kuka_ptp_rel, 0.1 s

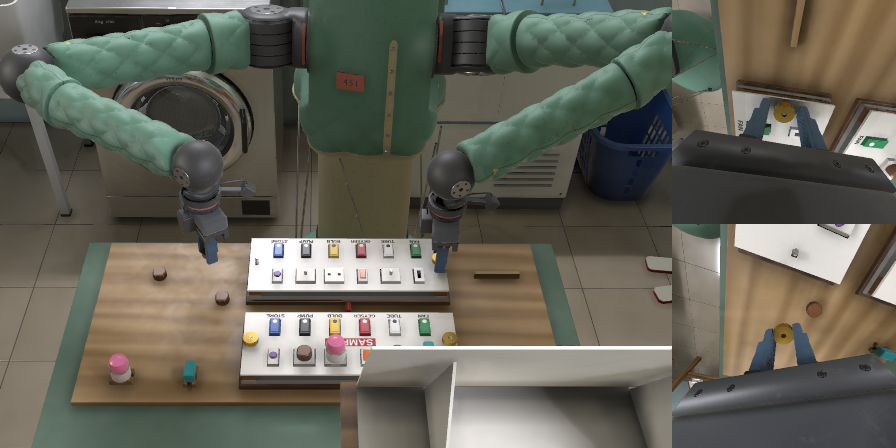R joints 104 59 -95 117 -81 93 -67, 680 -290 96, 1 0 -100, 83 56 0, 25. L joints 128 41 -127 122 110 -68 158, 634 151 66, 0 0 -100, 100 0 0, 38. Torso joints 516. Base. Camera 1801 -2 1232, -73 -3 -68, -6 100 2

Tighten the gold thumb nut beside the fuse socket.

R: PTP_REL {A1 0.32, A2 -1.72, A3 -0.17, A4 0.71, A5 0.43, A6 -0.48, A7 2.37}
R: GRIP(16.3)
L: PTP_REL {A1 0.10, A2 0.00, A3 0.07, A4 -0.02, A5 0.13, A6 -0.11, A7 -0.03}
SET_torso({t1 -1.5})
